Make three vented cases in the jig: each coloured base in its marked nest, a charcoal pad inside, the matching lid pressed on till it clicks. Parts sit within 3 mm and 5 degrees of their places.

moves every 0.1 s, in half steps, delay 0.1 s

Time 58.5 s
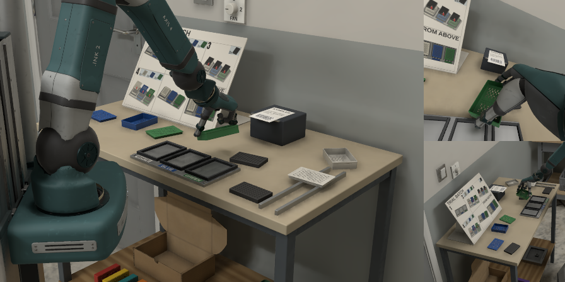C521 R503625604487593535588494547067t515490624i515599626m506543568e449517521

R487498446481478482500
R485498445481476482500
R485500445481476482500
R487500446480478484500
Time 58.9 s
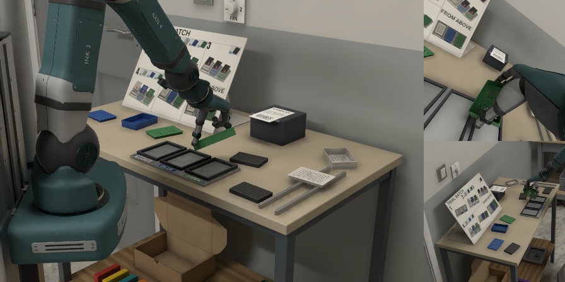C521 R500625590498598518576490565067t515490624i515599626m506543568e443514511

R489500456484482488500
R493500467489486491500
R496500482494492495500
R501500493
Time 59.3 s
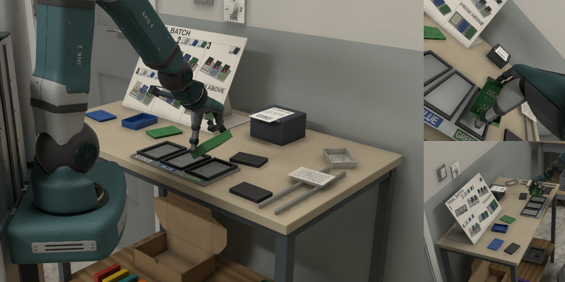C521 R499625582504600509568491573067t515490624i515599626m506543568e440513507

hold
hold
R500500500500500500500
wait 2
R499518502499500502500
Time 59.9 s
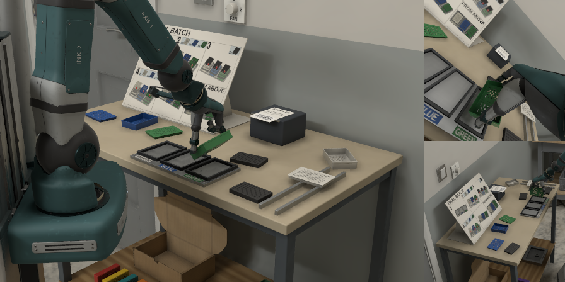C521 R499625582504600509568491573067t515490624i515599626m506543568e439513506

R499538502496500502500
R499538502496500502500
R500524500499500502500
R494510498
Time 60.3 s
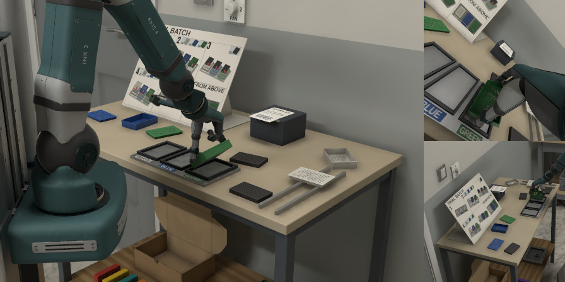C521 R498632582502600507568494573067t515490624i515599626m506543568e443514511

R490504500502500501500
R487500500
R487502500
R494506501496500505500
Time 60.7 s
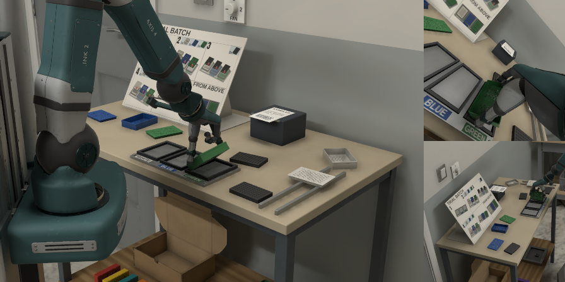C521 R496632582501600508568493573067t515490624i515599626m506543568e443514511

R502510501491500508500
R506510499489500507500
R507508498492500504500
R507508495t502503501
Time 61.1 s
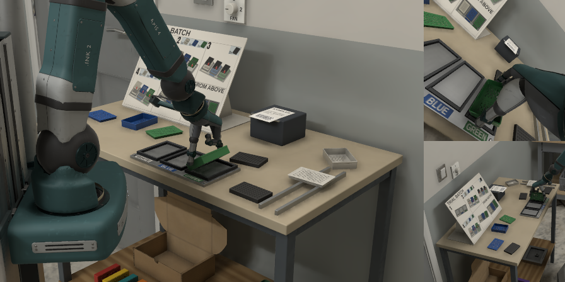C521 R497634582497600501568501574066t514491624i515600625m506543568e445514513

R507508495
R505508494498500499500
R505510494
R505512494
